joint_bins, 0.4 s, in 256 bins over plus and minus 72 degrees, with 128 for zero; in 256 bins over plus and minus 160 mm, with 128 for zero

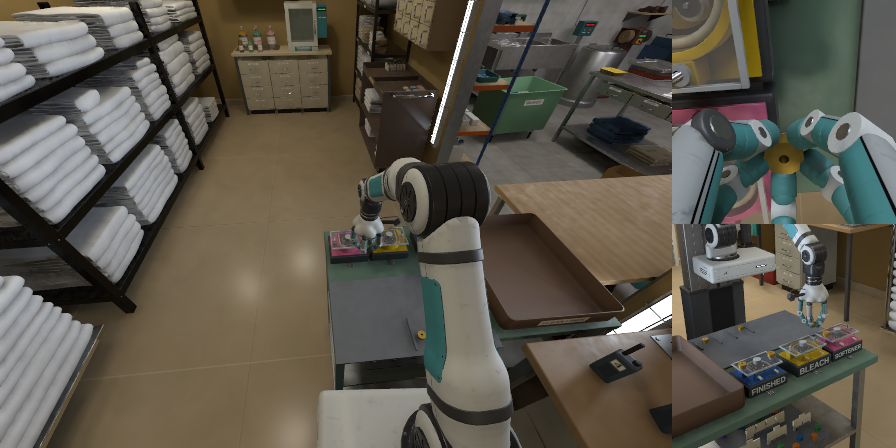R joints -6 39 91 0 50 -120, 646 64 957, 0 0 -100, -59 81 0, 20, tips 0 -18 147, 17 -6 147, 10 15 147, -11 14 147, -17 -5 147. Torso joints 723. Base. Camera 25 186 1673, 72 -2 -70, -2 -100 0

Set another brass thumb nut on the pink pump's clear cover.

118 137 107 128 141 73 9 128 128 128 128 128 128 128 128 128 128 128 128 128 128 128 128 128 128 128
